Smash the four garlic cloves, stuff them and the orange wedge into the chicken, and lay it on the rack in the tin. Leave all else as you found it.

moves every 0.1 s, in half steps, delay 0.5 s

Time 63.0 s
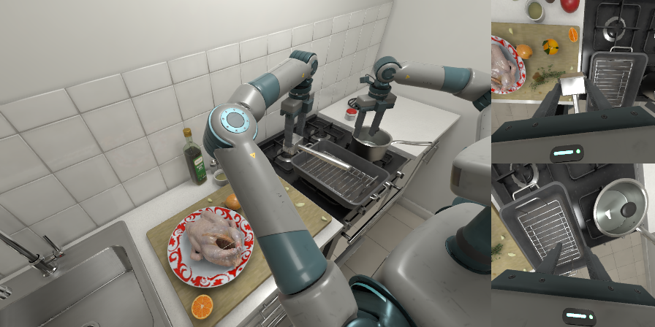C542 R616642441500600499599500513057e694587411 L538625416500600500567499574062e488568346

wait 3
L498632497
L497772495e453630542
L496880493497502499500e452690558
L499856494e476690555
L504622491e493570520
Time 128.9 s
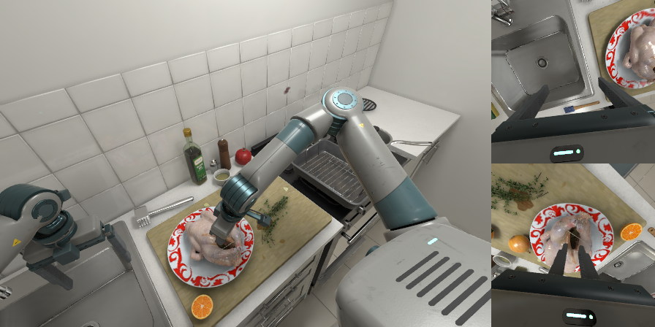C542 R474662346474595515451500413032e563575381 L399644311500600500588500547126e382591230

R583510591495516491500
R585518590492516490500
R585526590492518490500
R584532589492518490500
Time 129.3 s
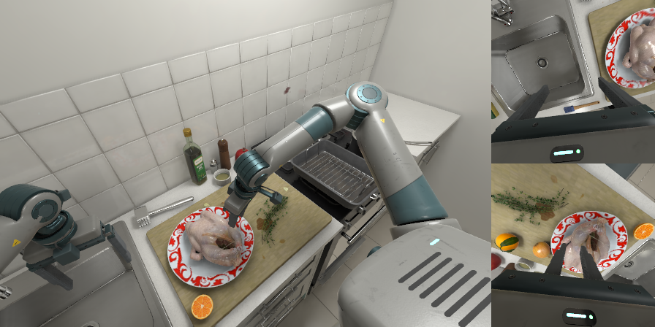C542 R488659361480597513443499418040e580577385 L400644311500600500588500547126e382591229

R582534590493516492500e564538508
R581536588493516492500e558534505
R581536588493516492500e552534503
R577534585493516492500e545532503
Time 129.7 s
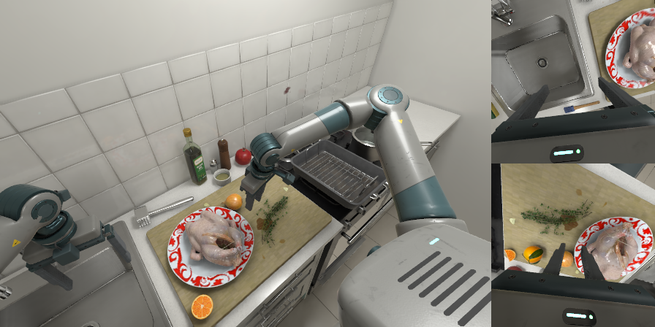C542 R502662377487599510435499424040e596582388 L399644311500600500588500547126e382592229

R576534584493514492500
R570532576493514492500
R562528566494512494500
R548520553497510495500
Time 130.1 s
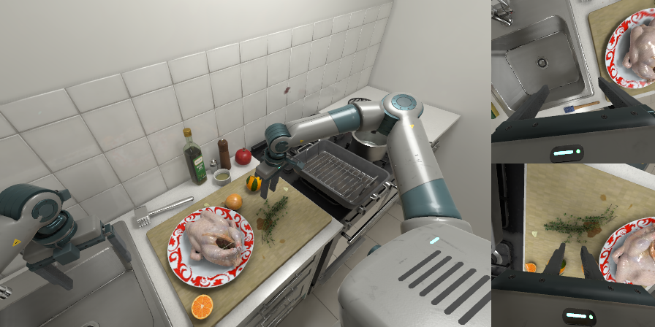C542 R517668394493600506427498432040e608589389 L399644311500600500588500547126e382592229

R538516540497508495500
R524508523
hold
hold
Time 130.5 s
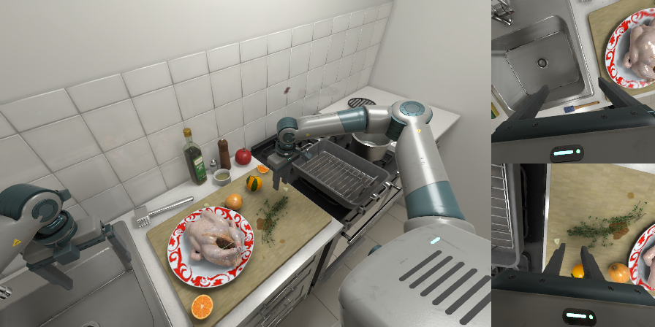C542 R530675408497600501421499439040e615594389 L400644311500600500588500547126e382591229

R502498499
hold
hold
R500518500503496501496
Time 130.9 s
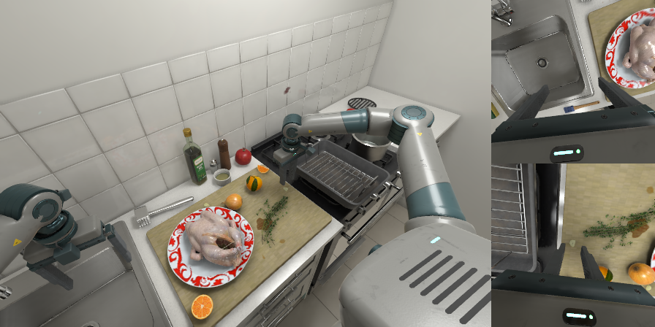C542 R536677415500600499418499442040e616596389 L400644311500600500588500547126e382591229

R498538501503494501500
R498552501503494501500
R498552501500494500496e486520508
R497548499500496500500
R500540500500498500495
R502526499
